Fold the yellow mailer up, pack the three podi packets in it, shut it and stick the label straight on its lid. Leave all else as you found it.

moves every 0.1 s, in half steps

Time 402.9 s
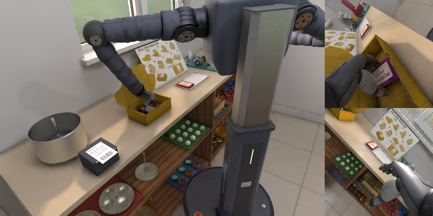C531 R621629569492600503409491540096t515488623i521606624m504606625r488606622l472602603e702575503 L471656506484598513438500422079t515500625i521406625m504406625r487405621l472405607e438539453

hold
L504458497t500498500i500502500m500501500
L509416496t500494501i500504501m500502500
L522406496t500499500i500501500m500501500
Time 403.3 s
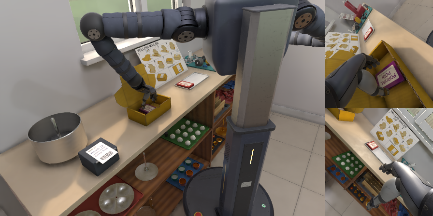C531 R621629569492600503409491540096t515488623i521606624m504606625r488606622l472602603e702575503 L473645505484598513438500422074t515497625i521408626m504408625r487405621l472405607e439532447

L536420506t500502500i500499500m500499500
L542454532t500504499m500499500
L546486557
L553502570
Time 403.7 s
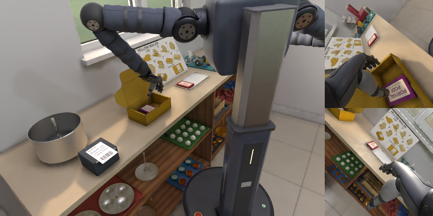C531 R621629569492600503409491540096t515488623i521606624m504606625r488606622l472602603e702575503 L483636514484598513438500422078t515500624i521407626m504407625r487405621l472405607e439525453

L555504575
L559504575
L558502577502500501500
L557502579
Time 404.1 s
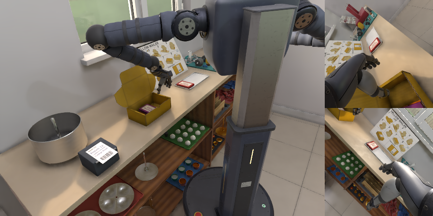C531 R621629569492600503409491540096t515488623i521606624m504606625r488606622l472602603e702575503 L495637530484598513438500422078t515500624i521407626m504407625r487405621l472405607e437544459

L558502582500502500500
L561504581
L562504579e537612554
L559506580502502501500
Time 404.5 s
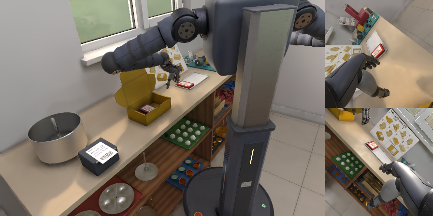C531 R621629569492600503409491540096t515488623i521606624m504606625r488606622l472602603e702575503 L508638548484598512437499422078t515500624i521407626m504407625r487405621l472405607e444573466

L555508584
L550512584
L546514584
L545516586
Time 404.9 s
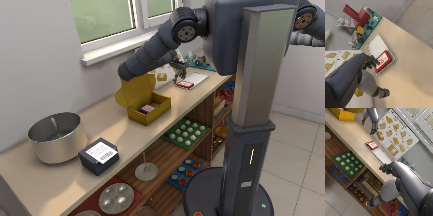C531 R621629569492600503409491540096t515488623i521606624m504606625r488606622l472602603e702575503 L519641566484598513437499423078t515500624i521407626m504407625r487405621l472405607e455589482

L544518587
L544518587
L545518586
L533512565
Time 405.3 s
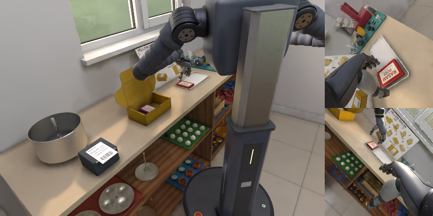C531 R621629569492600503409491540096t515488623i521606624m504606625r488606622l472602603e702575503 L529645585484598512437499423078t515500624i521407626m504407625r487405621l472405607e469596498

L515506531
hold
hold
hold
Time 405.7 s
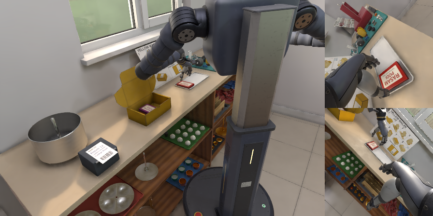C531 R621629569492600503409491540096t515488623i521606624m504606625r488606622l472602603e702575503 L530646587483598513437500423078t515500624i521407626m504407625r487405621l472405607e472597501

hold
L499532502500498500500
L500560504500496500500
L500558500500496500500
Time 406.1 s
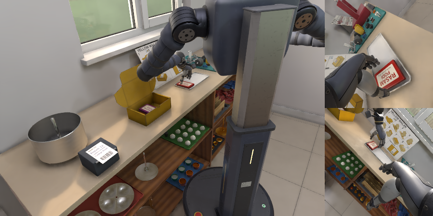C531 R621629569492600503409491540096t515488623i521606624m504606625r488606622l472602603e702576503 L530654588483598512438499422078t515500624i521407626m504407625r487405621l472405607e474599500

L499538502
L507518508
L515506515
L515500519
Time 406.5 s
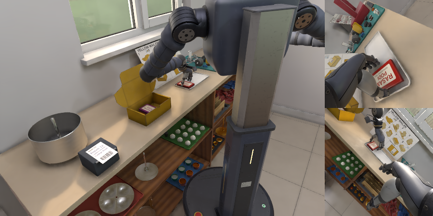C531 R621629569492600503409491540096t515488623i521606624m504606625r488606622l472602603e702575503 L532658590483598513438500421079t515500624i521407626m504407625r487405621l472405607e477601501

L516500518
L505500507
L497504496
L496508495
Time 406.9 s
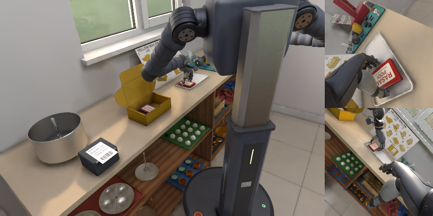C531 R621629569492600503409491540096t515488623i521606624m504606625r488606622l472602603e702575503 L533658591483598513439500421079t515500624i521407626m504407625r487405621l472405607e479601503

L499510497
L500508500
hold
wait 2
Lt500491500i500508500m500508500r500506500l501508502
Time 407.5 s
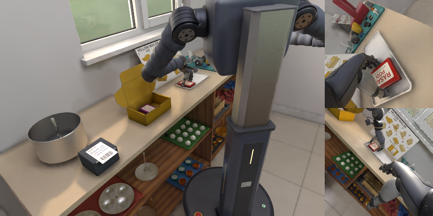C531 R621629569492600503409491540096t515488623i521606624m504606625r488606622l472602603e702575503 L533659591483598513438500421079t515500624i521407626m504407625r487405621l472405607e479602503

Lt500497500i500501500m500501500l500505502
Lt500491501i500504501m500502500r500506500l500504501
Lt500485500i500508500m500503500r500506500l500503500
Lt501481499i500510500m500506499
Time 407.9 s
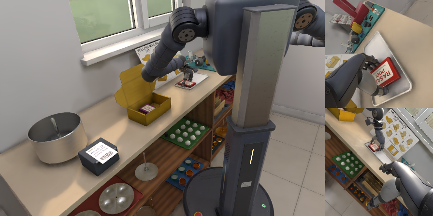C531 R621629569492600503409491540096t515488623i521606624m504606625r488606622l472602603e702575503 L533659591483598513438500421067t515492625i521410626m504410625r487413621l472412609e479601502

hold
Li500510500m500507500l500501500
Lt500485499m500507500r500503501l500501500
hold
hold
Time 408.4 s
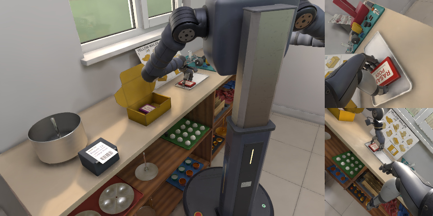C531 R621629569492600503409491540096t515488623i521606624m504606625r488606622l472602603e702575503 L533659591483598513438500421065t516491625i521412626m504411626r487414622l473415609e479602503

L498456495
L494416485
L476420460
L459452428
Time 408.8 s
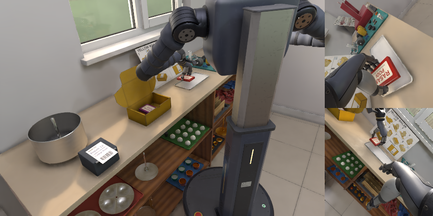C531 R621629570492600503409491540096t515488623i521606624m504606625r488606622l472602603e702575503 L530647587483598513438500421065t516491625i521412626m504411626r487416622l473415609e473598500

L448474411
L445482409
L445486409e428452423
L445486409e431442422
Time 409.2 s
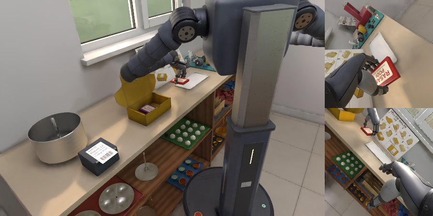C531 R621629569492600503409491540096t515488623i521606624m504606625r488606622l472602603e702575503 L517642565483598513439500421065t516491625i521412626m504411626r487416622l473415609e457591484

L446486407
L445486409
L443486408
L443488408
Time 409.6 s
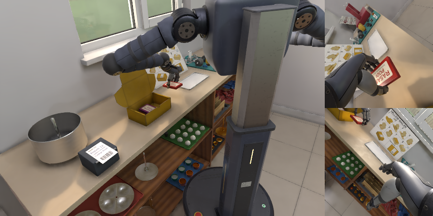C531 R621629569492600503409491540096t515488623i521606624m504606625r488606622l472602603e702575503 L505639544483598513439500421065t516491625i521412626m504411626r487416622l473415609e444574466

L445488409
L446486411
L450486416t499484499i499510500r501500499
L452488420500502500500
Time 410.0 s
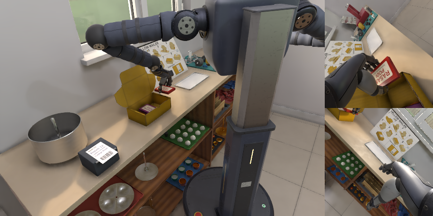C531 R621629569492600503409491540096t515488623i521606624m504606625r488606622l472602603e702575503 L493636525483598514438500421065t515491625i521412626m504411626r488416622l473415609e437544459

L454490421e505386498
L452490420498500499500
L447492426
L443502437
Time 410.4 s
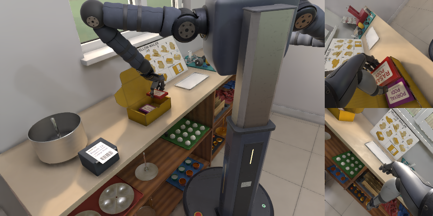C531 R621629569492600503409491540096t515488623i521606624m504606625r488606622l472602603e702576503 L482634509484598514438500422065t515491625i521412626m504411626r488416621l473415609e439523455

L441508450
L456508465
L480506482
L496502495
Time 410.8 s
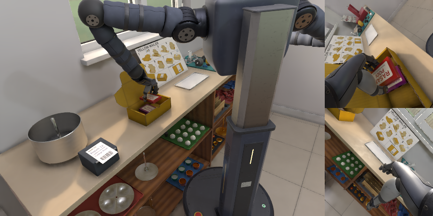C531 R621629569492600503409491540096t515488623i521606624m504606625r488606622l472602603e702576503 L475636503484598513438500422065t515491625i521412626m504411626r488416621l473415609e442521445

hold
hold
L495518504
L486548513
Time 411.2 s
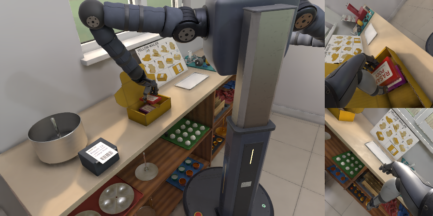C531 R621629569492600503409491540096t515488623i521606624m504606625r488606622l472602603e702575503 L474639504484598513438500422065t515491625i521412626m504411626r488416621l473415609e441522446

L482562516
L485558510
L493546505
L497536501
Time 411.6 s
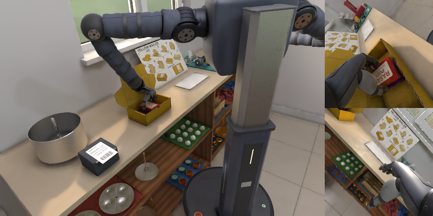C531 R621629569492600503409491540096t515488623i521606624m504606625r488606622l472602603e702575503 L472651506484598513438500422065t515491625i521412626m504411626r488416621l473415609e438533451

L501524498t501484499i500510500r499500500
hold
Lr499502501
hold
Lt501485499i500509500
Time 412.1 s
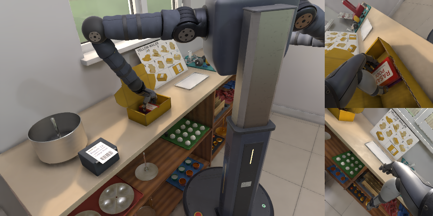C531 R621629569492600503409491540096t515488623i521606624m504606625r488606622l472602603e702575503 L472652506484598514438500422065t515491625i521412626m504411626r488416621l473415609e438536452

L498502499t500493500i500504500m500503500r500501500
Lt499500500i500499500m500499500r500499500
Lt500502500i500498500m500498500r500498500l500498500
Lt500503500i500497500m500497500r500496500l500496500
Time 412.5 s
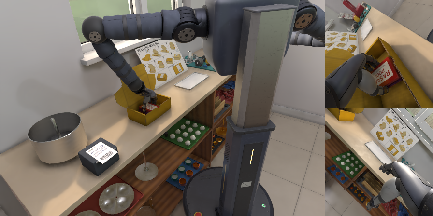C531 R621629569492600503409491540096t515488623i521606624m504606625r488606622l472602603e702576503 L472652506484598514438500422069t515493625i521410626m504409626r488416621l472413609e438536452

Lt500504500i500496500m500496500r500495500l501498500
Lt500506500i500496500m500496500r500491500l501495499
Lm500498500r500491500l500495499
Lt500504500i500499500r500493500
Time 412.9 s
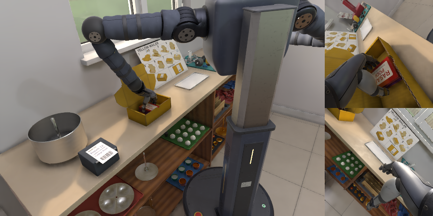C531 R621629569492600503409491540096t515488623i521606624m504606625r488606622l472602603e702576503 L472653506484598513438500422078t515499625i521406626m504406626r487406621l473407608e438536452

Li500501500r500498501l499497499
Li500501500
hold
hold
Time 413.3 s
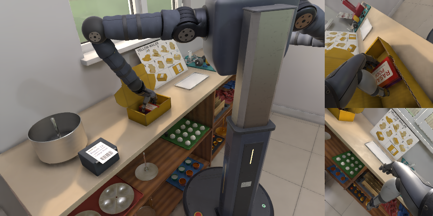C531 R621629569492600503409491540096t515488623i521606624m504606625r488606622l472602603e702575503 L472653506484598513438500422079t515500625i521406626m504406626r488405622l472405607e438536452

L503454499
L511412501
L532414508
L554436518
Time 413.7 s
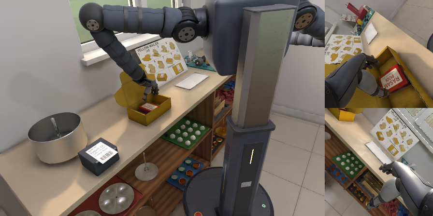C531 R621629569492600504409491540096t515488623i521606624m504606625r488606622l472602603e702576503 L476637507483598513438500422079t515500625i521407626m504406626r488405622l472405607e440525448

L565456535
L570474551
L573486562
L572492569
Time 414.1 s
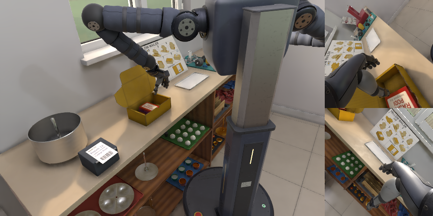C531 R621629569492600503409491540096t515488623i521606624m504606625r488606622l472602603e702575503 L492632519483598513438500422079t515500625i521407626m504406626r488405622l472405607e438526459

L572494573
L571494575
L562494563
L534496534
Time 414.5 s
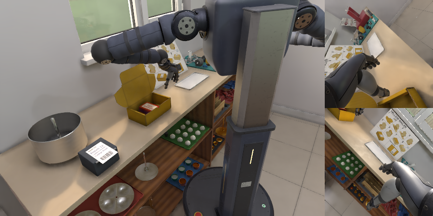C531 R621629569492600503409491540096t515488623i521606624m504606625r488606622l472602603e702575503 L506631533484598513438500422079t515500625i521406626m504406626r488405622l472405607e439558458

L510498510
hold
hold
B499500502
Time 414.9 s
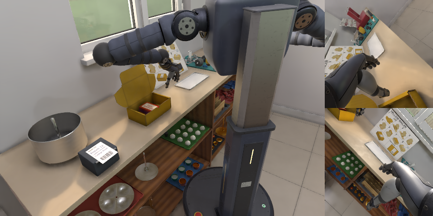C531 R621629569492600503409491540096t515488623i521606624m504606625r488606622l472602603e702575503 L506631533483598513438500422079t515500625i521407626m504406626r488405622l472405607e440561458

B495500511
B489500524
R497498496 B483500536
B478499544
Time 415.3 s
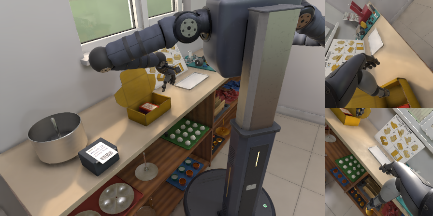C531 R609629568491600502405491530096t515488623i521606624m504606625r488606622l472602603e698576509 L499631520482598511447500415079t515500625i521406626m504406626r488405622l472405607e441561442

R497498496 L498498495 B474499552
B471499557
B470499560
B470499563
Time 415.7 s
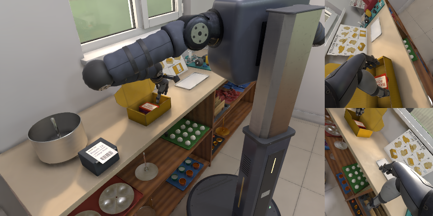C531 R588629559491600501401491510096t515488623i521606624m504606625r488606622l472602603e687576519 L490631489480598507465500406079t515500625i521407626m504406626r488405622l472405607e448560403

L501500498 B471499561
B473500557
B477500549
L501500503 B482500540
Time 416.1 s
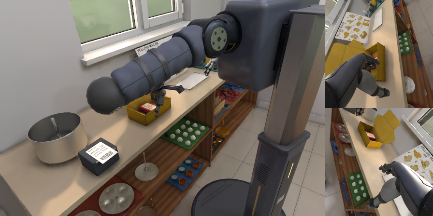C531 R572629548491600499401491493096t515488623i521606624m504606625r488606622l472602603e675576527 L488631462479598504482500402079t515500625i521407626m504406626r488405622l472405607e463560368

B487501529
L500500504 B493501515
R503500504 L500500504 B499501510
B501501521
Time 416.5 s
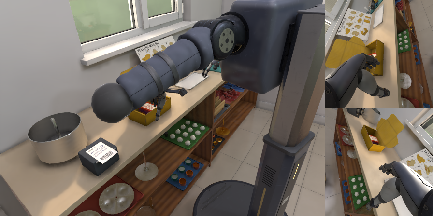C531 R569628545491600499401491489096t515488623i521606624m504606625r488606622l472602603e672576528 L488631456479598503486500401079t515500625i521406626m504406626r488405622l472405607e468560358

R499502502 B501501540
R496500498 B500501555
R496498495 L498500495 B500501561
B500501560
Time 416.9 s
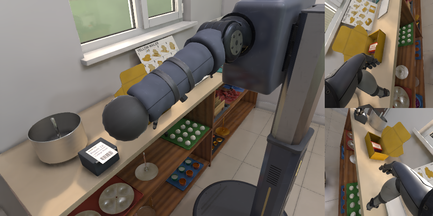C531 R548629540492600497404491473096t515488623i521606624m504606625r488606622l472602603e656576539 L484631438479598500502500400079t515500625i521407626m504406626r488405622l472405607e479560341

B500501553
B500501539
B501501521
R502500501
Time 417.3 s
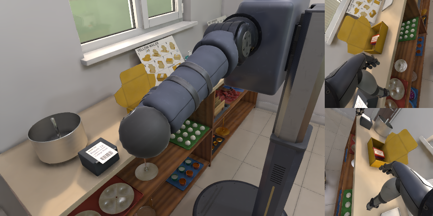C531 R537629535492600497407491463096t515488623i521606624m504606625r488606622l472602603e641576546 L483631428479598498512500401079t515500625i521407626m504406626r488405622l472405607e490560328

R504500502 L501500503
hold
hold
hold
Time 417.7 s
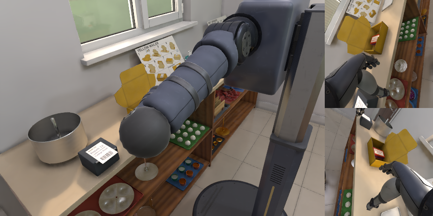C531 R537629536492600497407491463096t515488623i521606624m504606625r488606622l472602603e641576546 L483631428479598497512500401079t515500625i521407626m504406626r488405622l472405607e489561329

hold
Rt500504501i500491501m500495500r500495500l500495503 L470494522504490488500t500497500i500504500m500504500r500504500l500504502 B500500500
Rt500511501i500484501m500488500r500488500l500489505 L439488546510480478500t500490500i500511500m500511500r500511500l500511502
Rt500514501m500488500r500488500 L427484556513478473500i500511500m500511500r500511500
